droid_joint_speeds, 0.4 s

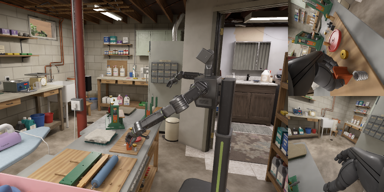R joints 114 82 -112 90 -107 47 -114, 575 -503 312, 36 30 -88, 74 -67 7, 64, tips 13 1 104, 18 77 106, 3 78 106, -10 78 102, -23 77 91. L joints 31 83 -67 75 151 -30 -121, 450 534 44, 36 23 -90, -54 84 0, 24, tips 13 -20 104, 18 -56 105, 3 -56 105, -10 -56 103, -23 -53 92. Torso joints 769. Base. Camera -245 1649 667, 46 -87 -20, -88 -47 2

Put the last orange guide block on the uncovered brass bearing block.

[0.00, 0.00, 0.00, 0.00, 0.00, 0.00, 0.00, 0.21, 0.000, 0.000, 0.000, 0.000, 0.000, 0.000, 0.000, 0.000, 0.000, 0.000, 0.000, 0.000, 0.000, 0.000, 0.000, 0.09, 0.19, 0.04, 0.21, -0.19, -0.04, 0.28, 0.89, 0.000, 0.000, 0.000, 0.000, 0.000, 0.000, 0.000, 0.000, 0.000, 0.000, 0.000, 0.000, 0.000, 0.002, 0.000, 0.000, 0.000, 0.000, 0.000]
